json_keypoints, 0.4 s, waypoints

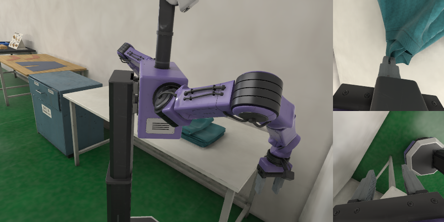R 432 -319 173, 0 -1 -100, -100 1 0, 56. L 125 692 89, 39 32 -87, -65 -57 -50, 3. Base. Camera -45 -875 696, 14 91 -38, 99 -11 9
{"right": {"points": [431.8, -317.8, 293.0, 470.3, -318.9, 173.0, 393.9, -318.4, 172.9]}, "left": {"points": [78.3, 654.3, 192.8, 117.3, 685.8, 83.2, 132.0, 698.6, 94.5]}, "base": [0.0, 0.0, 0.000]}

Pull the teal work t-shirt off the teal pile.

{"right": {"points": [435.0, -313.8, 292.6, 473.5, -314.6, 172.7, 397.0, -314.8, 172.6]}, "left": {"points": [61.7, 657.1, 192.6, 100.4, 689.8, 83.3, 113.7, 702.1, 93.6]}, "base": [-2.3, 0.0, -0.016]}
